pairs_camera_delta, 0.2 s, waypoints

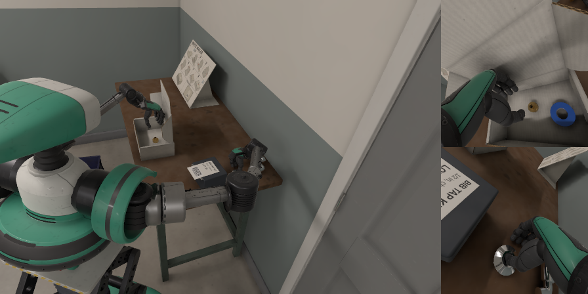R 72 96 1291, -8 78 62, -43 -59 68, 31, tips 15 24 124, 21 69 125, 4 70 125, -12 70 122, -28 72 109. L -315 -112 1344, -8 78 62, -77 35 -54, 41, tips 15 -18 124, 21 -75 125, 4 -75 125, -13 -75 122, -28 -77 109. Base. Camera 1771, 8 -78 -63

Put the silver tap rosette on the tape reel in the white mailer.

R: position x=+0 y=+0 z=+1 rotation rx=-0.2 ry=-0.3 rz=-0.4 grip=-8 thumb thumb_x=+0 thumb_y=+4 thumb_z=+0 index index_x=+0 index_y=-4 index_z=+0 middle middle_x=+0 middle_y=-5 middle_z=+0 ring ring_x=+0 ring_y=-5 ring_z=+0 little little_x=+0 little_y=-5 little_z=+0 | L: position x=+1 y=+0 z=+0 rotation rx=-0.1 ry=-0.1 rz=+0.1 grip=+1 thumb thumb_x=+0 thumb_y=+0 thumb_z=+0 index index_x=+0 index_y=+0 index_z=+0 middle middle_x=+0 middle_y=-1 middle_z=+0 ring ring_x=+0 ring_y=+1 ring_z=+0 little little_x=+0 little_y=+0 little_z=+0 | base forward=+0 left=+0 turn_left=+0.0
